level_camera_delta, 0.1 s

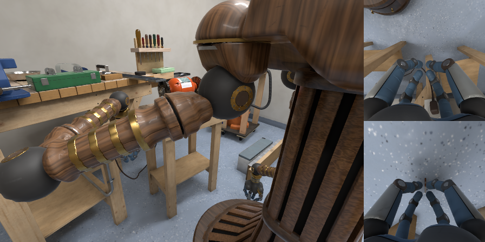R 523 1052 959, 0 100 0, -70 0 71, 21, tips 0 -20 179, 21 0 179, 0 21 179, -21 0 179. L -266 476 692, 0 100 0, -16 0 -99, 20, tips 0 20 179, 20 0 179, 0 -20 179, -19 0 179. Base. Camera 1123, 0 39 92, 100 1 0

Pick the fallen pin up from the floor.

R499511502500500500498t500501500i500500500m500500500r501500500 L500500500500500500499t500500500i500500500m500500500r500500500 B500500500
